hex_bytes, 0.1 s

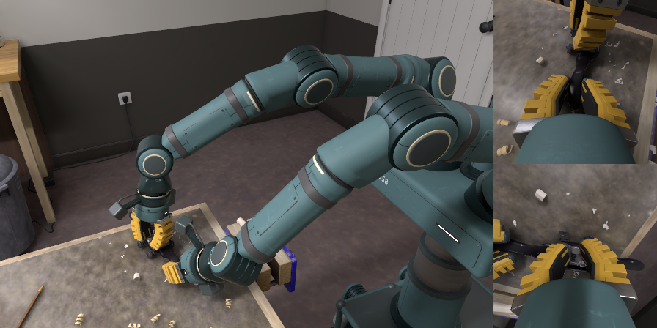R -214 602 655, -15 98 -12, -85 -7 52, 17. L -141 609 580, -61 60 52, 70 11 70, 17. Camera 634, -1 53 85, 100 1 0

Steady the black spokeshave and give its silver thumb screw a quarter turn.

800800800800800800EB2800800800800800800DAB
